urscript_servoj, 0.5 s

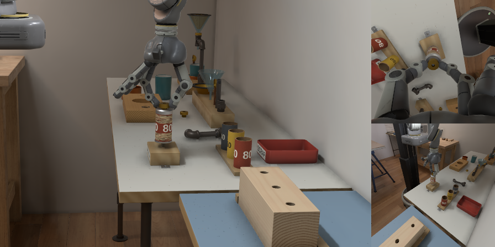R joints 20 36 -15 115 7 36 156, 466 -262 990, 0 0 -100, -85 53 0, 25, tips 0 -25 175, 30 124 158, 0 23 178, -30 124 158. Torso joints 905. Camera 56 -1859 1330, 28 93 -24, 96 -28 3
servoj([0.3570, 0.6203, -0.2549, 2.0137, 0.1262, 0.6275, 2.7243])
rq_move(212)
set_thumb([0.000, -0.025, 0.175])
set_index([0.030, 0.124, 0.158])
set_middle([0.000, 0.023, 0.178])
set_ring([-0.030, 0.124, 0.158])
set_torso([0.905])

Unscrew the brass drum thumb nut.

servoj([0.3566, 0.6183, -0.2552, 2.0156, 0.1265, 0.6262, 2.7246])
rq_move(241)
set_thumb([0.000, -0.007, 0.168])
set_index([0.030, 0.108, 0.169])
set_middle([0.000, -0.006, 0.165])
set_ring([-0.030, 0.108, 0.169])
